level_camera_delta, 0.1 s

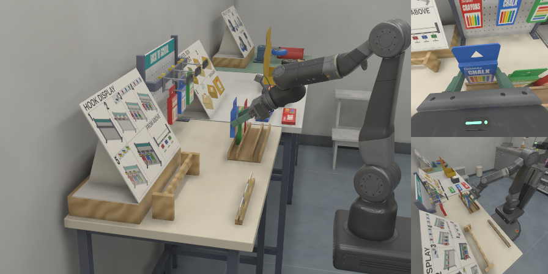R 115 578 1710, -81 57 17, 21 0 98, 69. Base. Camera 1508, 0 35 94, 100 -1 0

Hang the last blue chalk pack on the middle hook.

R477473528500500500494 B500500500
